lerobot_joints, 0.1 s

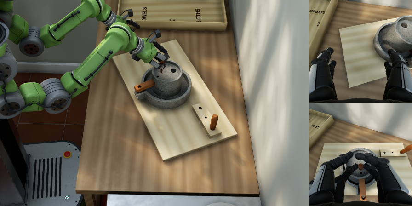R joints -23 -3 54 79 144 101 -116, 623 13 212, 68 20 -70, 29 -96 0, 5, tips 18 -25 147, 18 -4 137, -18 14 149, -18 -13 149. L joints 0 -25 46 107 34 -107 124, 532 198 147, 65 -1 -76, 0 -100 1, 126, tips 18 74 147, 18 -74 147, -18 -73 147, -18 73 147. Torso joints 735. Base. Camera 420 -1074 1333, 10 61 -78, 99 -12 3
{"right_j1.pos": -23.2, "right_j2.pos": -3.3, "right_j3.pos": 53.9, "right_j4.pos": 78.6, "right_j5.pos": 144.0, "right_j6.pos": 101.2, "right_j7.pos": -116.4, "right_grip.pos": 4, "right_thumb_x.pos": 18.4, "right_thumb_y.pos": -24.8, "right_thumb_z.pos": 146.8, "right_index_x.pos": 18.4, "right_index_y.pos": -4.0, "right_index_z.pos": 137.4, "right_middle_x.pos": -18.4, "right_middle_y.pos": 13.9, "right_middle_z.pos": 149.1, "right_ring_x.pos": -18.4, "right_ring_y.pos": -13.1, "right_ring_z.pos": 149.1, "left_j1.pos": 0.3, "left_j2.pos": -24.6, "left_j3.pos": 46.5, "left_j4.pos": 107.0, "left_j5.pos": 34.5, "left_j6.pos": -106.8, "left_j7.pos": 124.2, "left_grip.pos": 100, "left_thumb_x.pos": 18.5, "left_thumb_y.pos": 74.0, "left_thumb_z.pos": 146.8, "left_index_x.pos": 18.4, "left_index_y.pos": -73.8, "left_index_z.pos": 146.6, "left_middle_x.pos": -18.4, "left_middle_y.pos": -73.3, "left_middle_z.pos": 146.9, "left_ring_x.pos": -18.4, "left_ring_y.pos": 73.3, "left_ring_z.pos": 147.0, "t1.pos": 735.2, "forward.pos": 0.0, "left.pos": 0.0, "turn_left.pos": 0.0}

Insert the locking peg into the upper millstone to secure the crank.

{"right_j1.pos": -23.3, "right_j2.pos": -4.8, "right_j3.pos": 54.2, "right_j4.pos": 79.8, "right_j5.pos": 144.0, "right_j6.pos": 101.3, "right_j7.pos": -116.3, "right_grip.pos": 4, "right_thumb_x.pos": 18.4, "right_thumb_y.pos": -24.8, "right_thumb_z.pos": 146.8, "right_index_x.pos": 18.4, "right_index_y.pos": -4.3, "right_index_z.pos": 137.2, "right_middle_x.pos": -18.4, "right_middle_y.pos": 2.1, "right_middle_z.pos": 145.1, "right_ring_x.pos": -18.4, "right_ring_y.pos": -0.8, "right_ring_z.pos": 144.9, "left_j1.pos": 0.2, "left_j2.pos": -24.7, "left_j3.pos": 46.5, "left_j4.pos": 107.0, "left_j5.pos": 34.5, "left_j6.pos": -106.9, "left_j7.pos": 124.2, "left_grip.pos": 100, "left_thumb_x.pos": 18.5, "left_thumb_y.pos": 73.2, "left_thumb_z.pos": 146.8, "left_index_x.pos": 18.4, "left_index_y.pos": -74.0, "left_index_z.pos": 146.5, "left_middle_x.pos": -18.4, "left_middle_y.pos": -73.6, "left_middle_z.pos": 146.8, "left_ring_x.pos": -18.4, "left_ring_y.pos": 73.1, "left_ring_z.pos": 147.1, "t1.pos": 735.2, "forward.pos": 0.1, "left.pos": 0.0, "turn_left.pos": 0.0}
